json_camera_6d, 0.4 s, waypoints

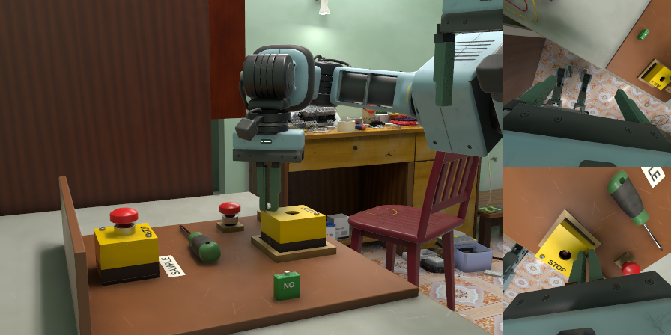R 29 59 892, 1 98 19, -98 -3 21, 7. L 267 -77 596, 1 98 19, -61 -14 78, 110. Base. Camera 312, -1 -98 -19
{"right": {"position": [0.029, 0.059, 0.892], "rotation": [-0.210, 0.185, -0.960, -0.978, -0.031, 0.207], "gripper": 0.007}, "left": {"position": [0.267, -0.077, 0.596], "rotation": [-0.793, 0.121, -0.598, -0.610, -0.144, 0.779], "gripper": 0.110}, "base": [0.000, 0.000, 0.000]}

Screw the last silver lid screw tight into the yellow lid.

{"right": {"position": [0.029, 0.059, 0.893], "rotation": [-0.899, 0.086, -0.430, -0.438, -0.163, 0.884], "gripper": 0.000}, "left": {"position": [0.267, -0.077, 0.596], "rotation": [-0.793, 0.120, -0.598, -0.610, -0.144, 0.780], "gripper": 0.110}, "base": [0.000, 0.000, 0.000]}
